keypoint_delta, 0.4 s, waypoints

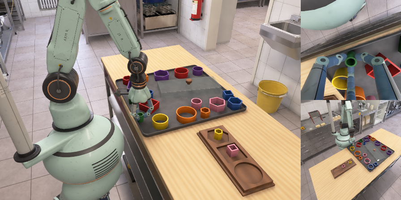R -54 665 865, 0 100 0, 50 0 87, 24, tips 0 -20 145, 17 10 146, -17 10 146. Base. Camera 705, -1 56 83, 100 1 0

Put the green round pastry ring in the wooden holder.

R523453482507500513492500488t500511495i485491492m515491492 B500500500
